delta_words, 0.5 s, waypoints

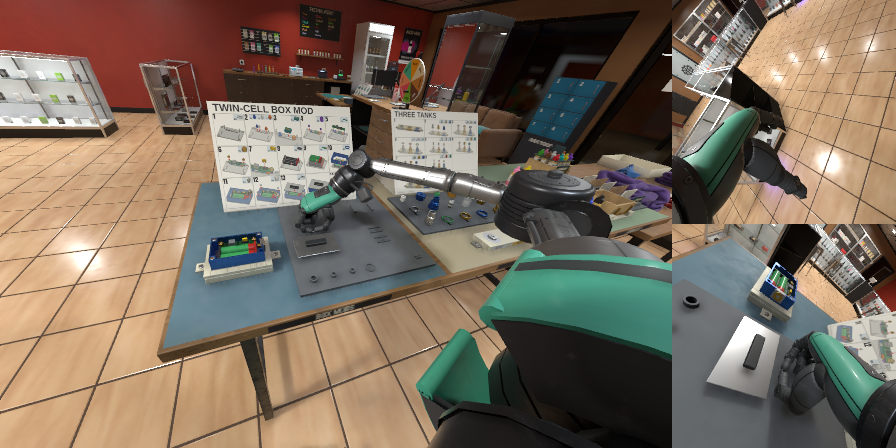R -27 384 474, -5 100 -1, -98 -6 -18, 0, tips 18 36 105, 19 54 108, 6 44 70, -10 40 62, -21 39 56. L -540 92 -6, 0 100 0, 95 0 -31, 96, tips 15 12 123, 21 -106 124, 4 -106 125, -13 -107 122, -28 -104 102. Base. Head -40 30. Camera 389, 6 59 80, 100 -10 0

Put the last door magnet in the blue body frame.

R left 3 up 11 near 3 cw 1t500505498i501494497m500500495r500500496l500501496 L right 0
